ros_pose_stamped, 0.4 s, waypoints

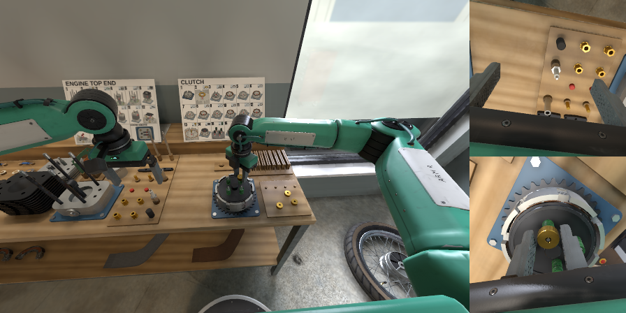R 546 -56 91, 0 -1 -100, -74 -67 1, 31. L 452 250 201, 1 0 -100, 2 100 0, 110. Base. Camera 140 -5 544, 76 -5 -65, -7 -100 0
right_pose: {position: {x: 0.5462, y: -0.0556, z: 0.0905}, orientation: {x: 0.915, y: -0.404, z: 0.000, w: 0.005}}
right_gripper: {position: 0.0305}
left_pose: {position: {x: 0.4522, y: 0.2498, z: 0.2011}, orientation: {x: 0.008, y: 1.000, z: -0.001, w: 0.004}}
left_gripper: {position: 0.1097}
base: {forward: 0.0000, left: 0.0000, turn_left: 0.000}

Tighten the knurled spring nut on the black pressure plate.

right_pose: {position: {x: 0.5458, y: -0.0559, z: 0.0907}, orientation: {x: 0.999, y: 0.034, z: -0.001, w: 0.004}}
base: {forward: 0.0000, left: 0.0001, turn_left: 0.000}
